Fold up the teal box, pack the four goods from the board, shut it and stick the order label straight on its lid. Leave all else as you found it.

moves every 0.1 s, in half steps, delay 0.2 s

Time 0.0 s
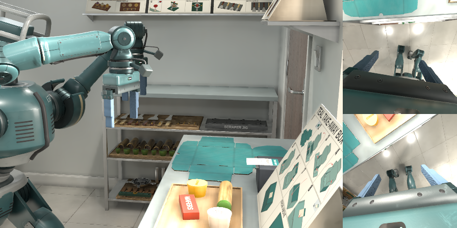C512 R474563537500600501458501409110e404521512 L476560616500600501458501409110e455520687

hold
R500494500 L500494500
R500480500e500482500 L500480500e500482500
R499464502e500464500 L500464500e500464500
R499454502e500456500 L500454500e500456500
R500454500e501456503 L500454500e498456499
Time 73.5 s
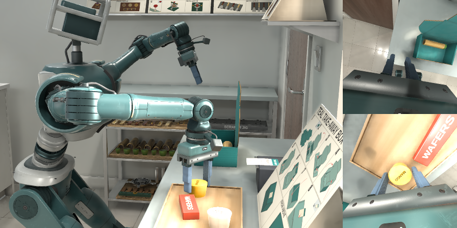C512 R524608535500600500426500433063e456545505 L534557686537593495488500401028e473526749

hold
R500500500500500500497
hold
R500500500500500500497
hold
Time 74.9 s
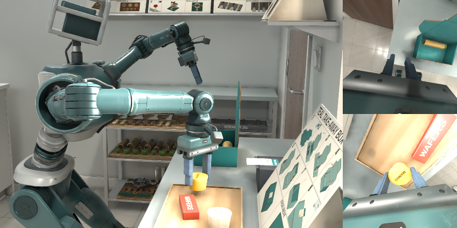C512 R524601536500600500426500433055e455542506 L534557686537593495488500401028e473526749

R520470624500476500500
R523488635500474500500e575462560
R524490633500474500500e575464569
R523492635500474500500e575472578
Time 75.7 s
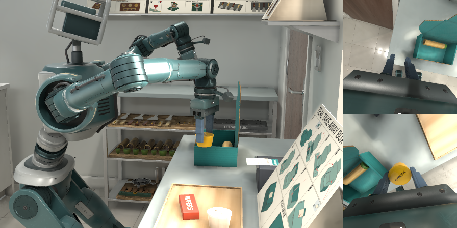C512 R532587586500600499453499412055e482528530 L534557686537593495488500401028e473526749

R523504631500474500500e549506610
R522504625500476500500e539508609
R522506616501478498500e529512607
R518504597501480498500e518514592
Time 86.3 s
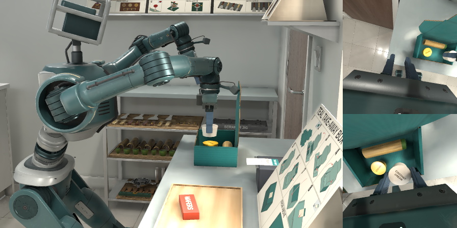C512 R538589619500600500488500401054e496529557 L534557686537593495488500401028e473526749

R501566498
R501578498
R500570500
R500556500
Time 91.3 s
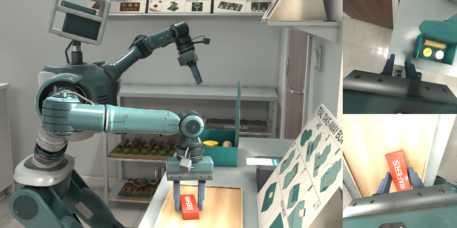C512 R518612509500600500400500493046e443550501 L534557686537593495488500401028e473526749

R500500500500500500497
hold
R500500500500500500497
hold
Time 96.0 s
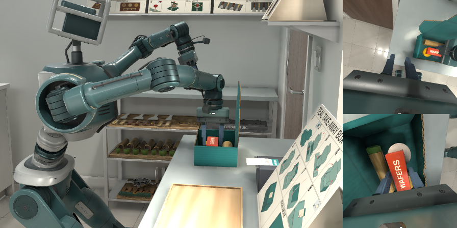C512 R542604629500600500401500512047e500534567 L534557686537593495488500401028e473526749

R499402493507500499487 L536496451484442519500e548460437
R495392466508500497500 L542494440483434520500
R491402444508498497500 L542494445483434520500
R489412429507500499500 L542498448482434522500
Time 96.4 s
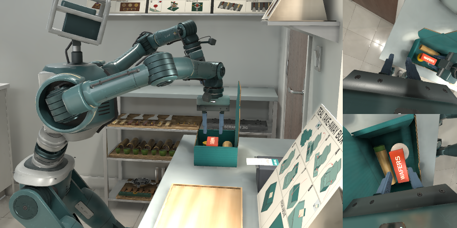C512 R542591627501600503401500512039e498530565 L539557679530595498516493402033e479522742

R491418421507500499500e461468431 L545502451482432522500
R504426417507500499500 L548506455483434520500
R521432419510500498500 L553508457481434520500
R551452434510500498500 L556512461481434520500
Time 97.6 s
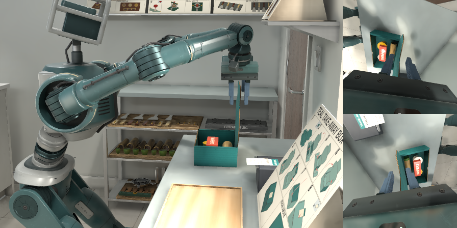C512 R559561595504598517401502512034e492524551 L566561656500598482599498488033e503524701

hold
L501498503
hold
L502500501
hold
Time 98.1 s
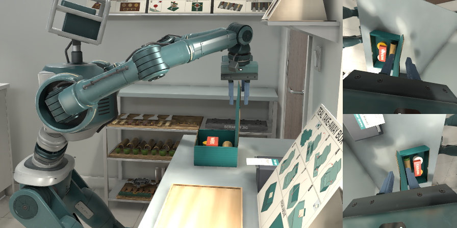C512 R559561595504599517401502512034e492524551 L567561656500598482599497488033e502524702

hold
hold
R504532505 L504532502
R508564506500498500500 L507562504500498500500e503518520
R504568506 L504566506
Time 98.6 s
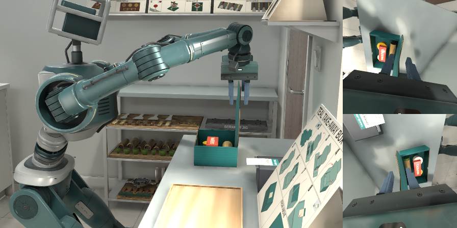C512 R559561595504599517401502512034e492524551 L567561657500598482599497488033e502524702

R494550504 L495550502
R493526501 L493526501
L497508501
hold
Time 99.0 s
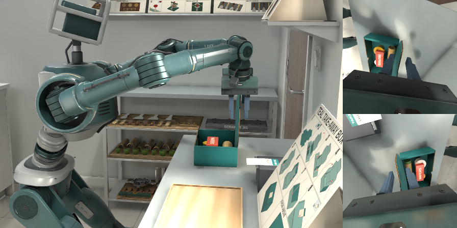C512 R559574596504599517401502511034e493529548 L567573657500598482599498489033e503528706

R500500500500500500467 L500500500500500500467
hold
hold
hold
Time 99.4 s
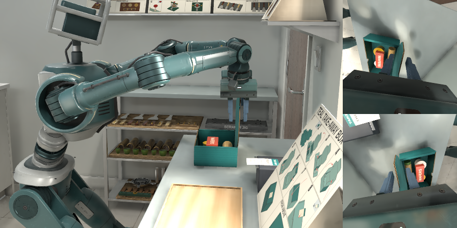C512 R559575596504599517401502511034e493530548 L567575658501598482599497489031e503528707

hold
hold
hold
hold
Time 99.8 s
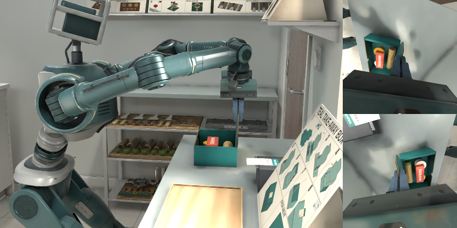C512 R559575596504599517401502511003e493530548 L567575657500598482599498489003e503528707

R495500502502530496500e488484487 L494500499498470499500
R489500504502560496500 L488500501498438499500
R487500504503570495500 L485500499496428498500
R487500507503572495500 L487500495496428498500
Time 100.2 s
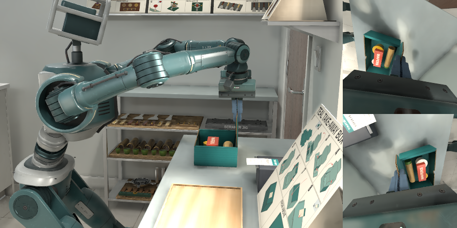C512 R558575596508598516404503527002e492529547 L566575657504598482600497504002e502528709

R487500507505572496500 L486500493496428500500e481470511
R489500508505572496500 L486500493496426500500
R492500512505572496500 L487500491497426501500
R494500512505572496500e492470516 L488500492497430501500
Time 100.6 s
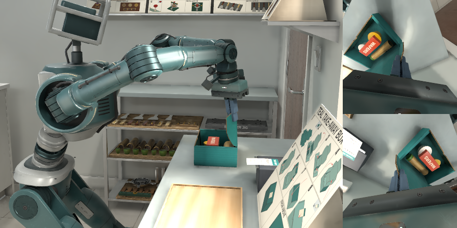C512 R555575598518598511431504573002e488524543 L563575657516597484583495556002e498522714

R494500512505572496500e491468522 L489500490495428502500
R495500513505572496500 L490502488495428502500
R497500514505572494500 L493502487495430502500
R497502514505568491500 L492502489493432496500
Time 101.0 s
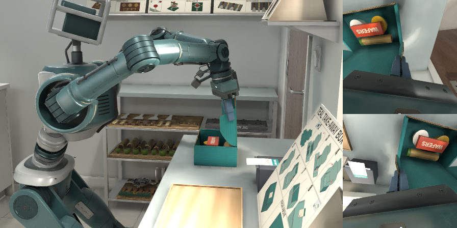C512 R554575600524597503479502598002e486518546 L561575655524597492542497591002e495516713

R487506512501544476500 L485508495491454482500e481476506
R476512508497520462500 L473512500492480467500e471478535
R470516505496508455500 L467518503493494461500e470486545
R471520503494502454500 L467520503494498459500e480500544
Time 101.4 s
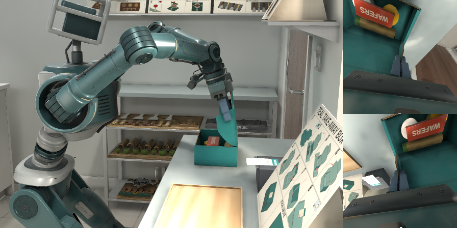C512 R551576602535593495520498598002e484512550 L558576653537593498502501600002e491510710

R472522502493500456500e483484498 L470522502496498460500e493516541
R474524503495500457500e501502498 L474524503496498460500e505528534
R477528502493500456500e518520500 L478526504496502460500e514534525
R479530501490498457500e531528509 L479528505498504459500e523546521
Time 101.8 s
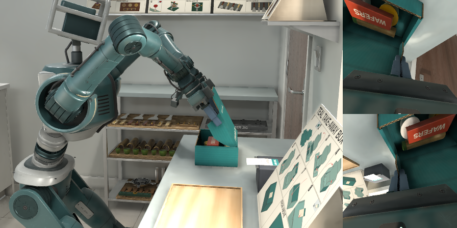C512 R545581603564576491520495598002e477506548 L551580654566575495502504600002e487510720

R481532502490496457500e537528528 L482530504499504457500e532552507
R486530502491496460500e540526541 L485526503498504459500e533544492
R493518501495498475500 L493514501499502475500
R498508499 L499504497
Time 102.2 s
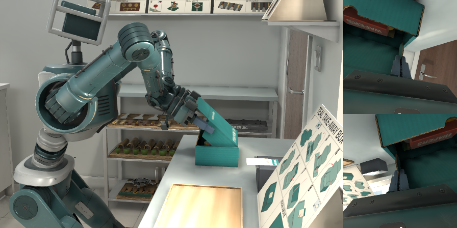C512 R540587604586550489515496599002e482510551 L546587655586550492507504600002e492519724

L501498498
hold
R500500500501500503513 L501498498501500503513
R500500500502500514500 L501498498502502514500
R496500500503500526500 L494498499503502526500
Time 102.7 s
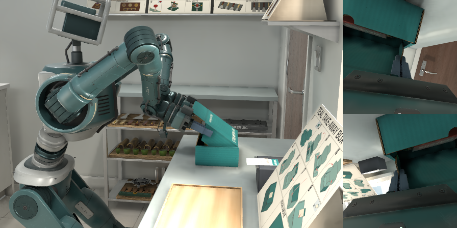C512 R539588604589544489514496599002e486513554 L545588655590544491508504600002e495523722

R465496502503498533500e469476473 L463496506504502536500e469466518
R437492497502496539500e455468466 L437492517507504539500e455460527
R448476456495492545500 L457480550514508539500e436470555
R476458416490486546533 L494468578517512538500e426488575
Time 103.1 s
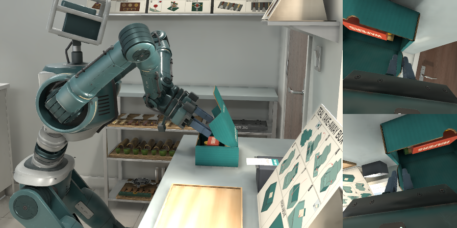C512 R536588604580559491514496599015e482510550 L542588655580559491508503600015e490518725

R497440422487474543500e419510398 L525470569514510539500e454508560
R510428454485460533500e458532425 L543482549510506539500e498522521
R523420476481450528500e490540450 L562496529506502541500
R530412493480442526500e510524485 L580506507505498543500
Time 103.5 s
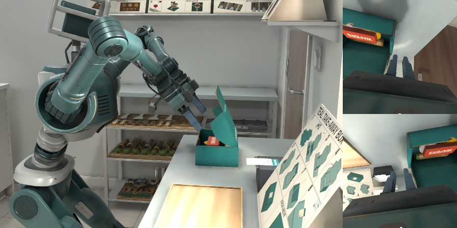C512 R529579591559581495502505600027e465507531 L539582668560580494515497599015e478515738

R531416509479440523500 L585514487503494542540
R531430527481442520500 L580518475501494538540
R528446541482444518500 L574518470500494536540
R528460564481442520500 L562522449497496528540
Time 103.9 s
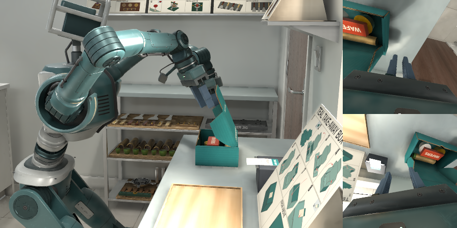C512 R535560589543590504460515590048e465512527 L555582671531595497514498599019e489519728

R529470589480436521500 L552532419491498518540
R529480607479432523500 L541540402488500514540
R527490606480434521500 L524544400487500512540
R517510594481440520500 L510546406488500510536
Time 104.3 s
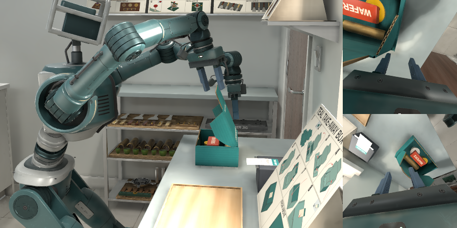C512 R541550603525596507422516560048e478510544 L569588658509599495512504599055e503529706

R507534571483450516500 L499544423490500506500
R502532541491466509500 L489538443493500505500
R501516516496486503500 L480532465493500505500
R500502500500498500500 L481520484
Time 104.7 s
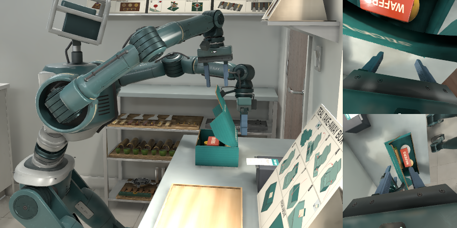C512 R545553623508600500402508518048e490514569 L571598638501599486511514598091e509540688

hold
hold
R496502500
R464516504500500496500e487484473
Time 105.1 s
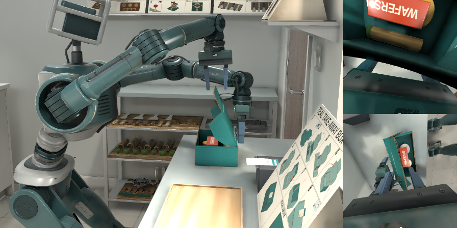C512 R545555625507600499401507511048e491515571 L568603633498598483511517598100e509542688

R431532508499500493500 L500500500
R419544508498500490500
R424552508498500490500
R428566508499500493500
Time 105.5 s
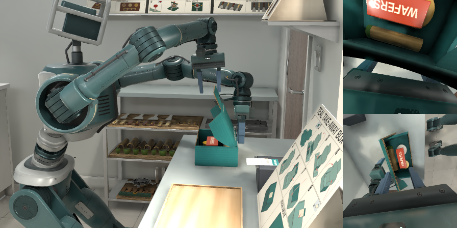C512 R537558626510600499401510511049e488512565 L568603633498599483511517598100e509542688

R436578508500500496500
R444586508498500499500
R452590507499500502500e510510503
R466590505
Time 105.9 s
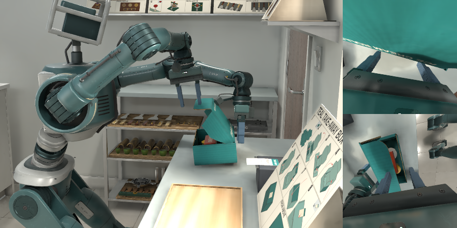C512 R521571628518598499402518511049e486511558 L568603633498598483511517598100e509542688

R477590502500500500500
R491588500498500495500
R503580499498500490500
R510560498498500486500
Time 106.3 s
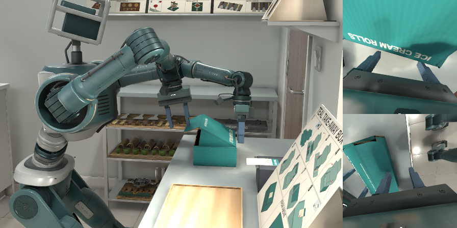C512 R513590629518598498402518511048e489514559 L568603633498598483511517598100e509542688

R516542499497500483500
R521528499498500481500
R523520498498500481500e499492520
R524512497497500483500
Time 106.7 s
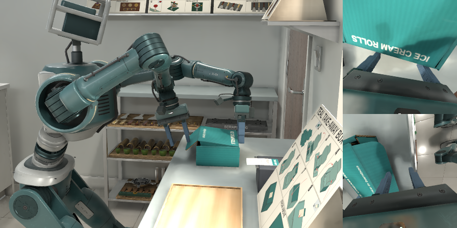C512 R514604629528596497405528511048e492517564 L568603633499599483511517598100e509542688

R521506497498500486500
R516500499
hold
hold
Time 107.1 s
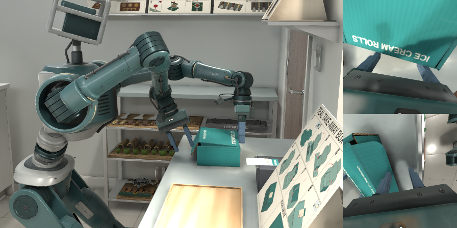C512 R517608628538592496408538510047e492516567 L568603633499598483511517598100e509542688

hold
R507482499499500493500
R507466499498500486500
R513456500499500484500
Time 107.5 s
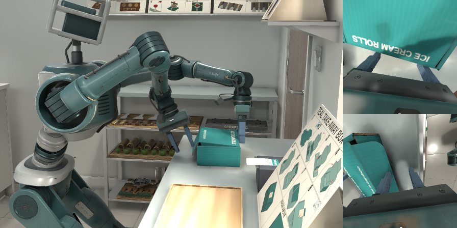C512 R518608628539592496409540510047e492516567 L568603633499598483511517598100e509542688

R521452497498500486500
R529456497498500486500
R531462496499500488500
R536472496498500490500
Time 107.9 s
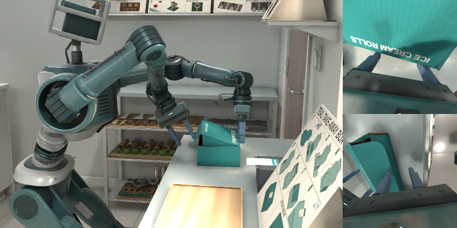C512 R520600628548588495413548510047e488512567 L568603633499598483511517598100e509542688

R536482496498502490500
R524492497
hold
hold
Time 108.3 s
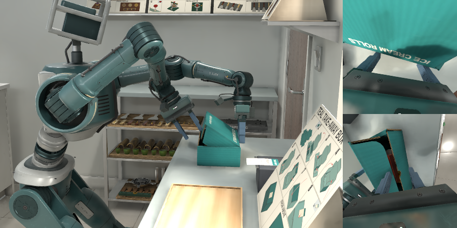C512 R526595628554584494416554509048e487510566 L568603633499598483511517598100e509542688

hold
R497508501502500510500e502504496
R491520500503500521500e509514491
R488524501503500529500e514522487
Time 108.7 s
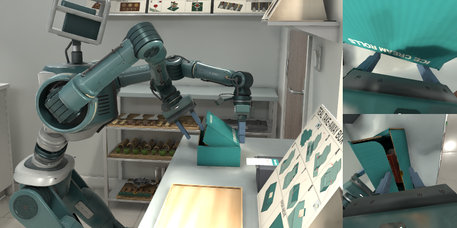C512 R527594627555583494417556509048e487510566 L568603633499599483510517598099e509542688

R491522500503500529500
R496514500503500517500
R497504501
R481500502501500503500
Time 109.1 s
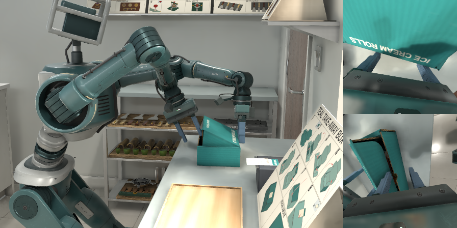C512 R525599628540592496409540510048e489514564 L568603633499598483511517598100e509542688

R464492504500500504500
R471462503501500512500
R488434501501500516500
R520440497503500521500
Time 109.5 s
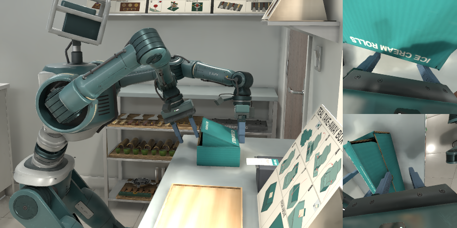C512 R521599628536593496407536510048e489514564 L568603633499598483511517598100e509542688

R543466495503500524500
R533514497502500519500
R512556499501500512500
R507568499500502509500
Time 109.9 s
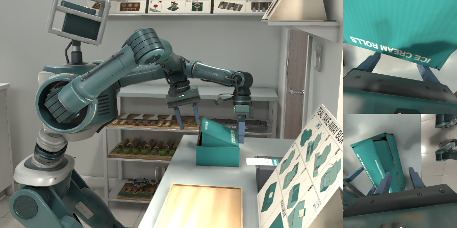C512 R524588628522598498403522511047e489515559 L568603633499598483511517598100e509542688

R510554498500502504500
R513530497500500500500
hold
hold
